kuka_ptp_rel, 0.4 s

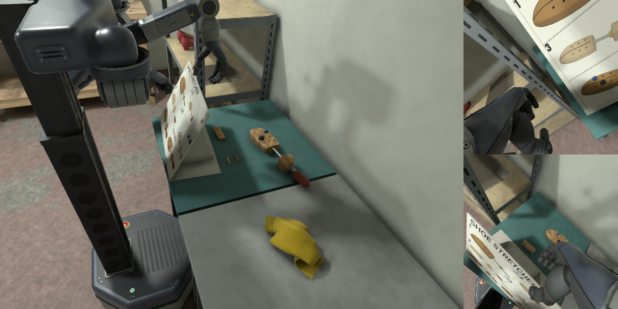R joints -88 89 70 93 -86 -103 -9, 347 73 1102, -49 0 -87, 87 10 -49, 50, tips 15 14 124, 21 79 125, 4 79 125, -13 80 122, -28 82 109. L joints -10 -45 59 122 61 -64 -42, 220 389 866, 0 1 -100, -100 0 0, 27, tips 16 -17 107, 16 -76 107, 6 -43 74, -10 -40 66, -21 -39 59. Torso joints 624. Base. Camera 89 -847 1556, 29 70 -65, 94 -35 4

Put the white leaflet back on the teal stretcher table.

R: PTP_REL {A1 5.33, A2 1.43, A3 -4.19, A4 7.83, A5 -3.65, A6 -4.74, A7 -13.69}
R: GRIP(49.4)
L: PTP_REL {A1 -0.20, A2 0.05, A3 0.31, A4 -0.04, A5 0.12, A6 -0.19, A7 0.05}
SET_torso({t1 -0.9})
